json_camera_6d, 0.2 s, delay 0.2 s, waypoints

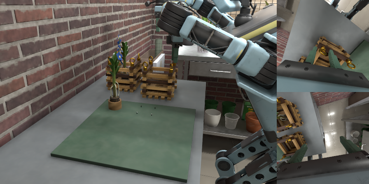R 125 -365 1332, 0 93 36, 29 -35 89, 110. L 179 -163 1151, 0 93 37, 2 37 -93, 39. Base. Camera 433, 0 -93 -36
{"right": {"position": [0.125, -0.365, 1.332], "rotation": [-0.956, -0.108, 0.271, 0.292, -0.348, 0.891], "gripper": 0.110}, "left": {"position": [0.179, -0.163, 1.151], "rotation": [1.000, -0.005, 0.025, 0.025, 0.365, -0.931], "gripper": 0.039}, "base": [0.000, 0.000, 0.000]}

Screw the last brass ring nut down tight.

{"right": {"position": [0.125, -0.365, 1.332], "rotation": [-0.956, -0.108, 0.271, 0.292, -0.348, 0.891], "gripper": 0.110}, "left": {"position": [0.179, -0.163, 1.151], "rotation": [0.553, -0.300, 0.778, 0.833, 0.203, -0.514], "gripper": 0.027}, "base": [0.000, 0.000, 0.000]}
